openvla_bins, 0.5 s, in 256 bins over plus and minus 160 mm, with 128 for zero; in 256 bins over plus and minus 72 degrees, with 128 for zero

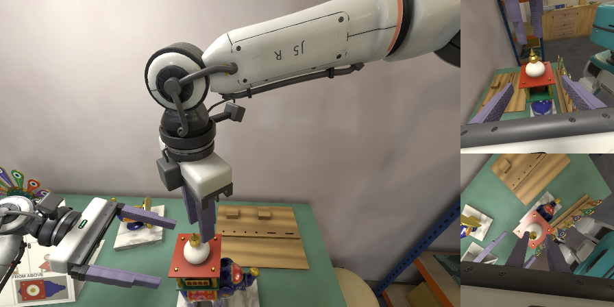R -54 130 358, 0 83 56, 59 46 -66, 36. L -139 197 403, 91 34 23, 0 56 -83, 110. Base. Camera 633, 0 -83 -56

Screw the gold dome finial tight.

181 126 120 128 128 128 71 87 129 102 128 128 128 219 128 128 128
